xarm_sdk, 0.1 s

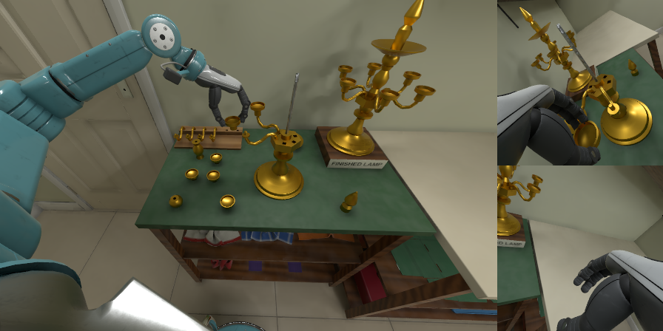R 455 -332 295, 5 12 -99, 91 -41 0, 52, tips 15 13 124, 24 80 125, 6 80 125. L 541 257 221, -3 -14 -99, -71 70 -8, 36, tips 16 -21 124, 24 -72 125, 7 -72 125. Base. Camera 172 34 488, 63 30 -72, 43 -90 0
right.set_servo_cartesian([454.6, -331.7, 294.6, -179.9, -7.6, 65.8])
right.set_gripper_position(464)
right.move_thumb(15.3, 12.9, 124.4)
right.move_index(24.1, 80.4, 125.3)
right.move_middle(5.9, 80.0, 125.2)
left.set_servo_cartesian([541.3, 257.4, 220.9, -175.6, -6.6, -135.0])
left.set_gripper_position(319)
left.move_thumb(15.5, -20.8, 124.4)
left.move_index(23.6, -71.8, 125.2)
left.move_middle(6.7, -71.6, 125.4)
base.move(0.0, 0.0, 0.0)

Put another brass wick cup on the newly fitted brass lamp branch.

right.set_servo_cartesian([454.5, -331.8, 294.6, -179.9, -7.6, 65.8])
right.set_gripper_position(463)
right.move_thumb(15.4, 12.8, 124.4)
right.move_index(24.1, 80.6, 125.3)
right.move_middle(5.9, 79.6, 125.1)
left.set_servo_cartesian([545.4, 239.8, 252.5, -174.9, -7.1, -140.2])
left.set_gripper_position(191)
left.move_thumb(16.4, -36.0, 121.3)
left.move_index(22.8, -64.7, 124.3)
left.move_middle(6.5, -63.3, 123.1)
base.move(0.1, 0.0, 0.0)
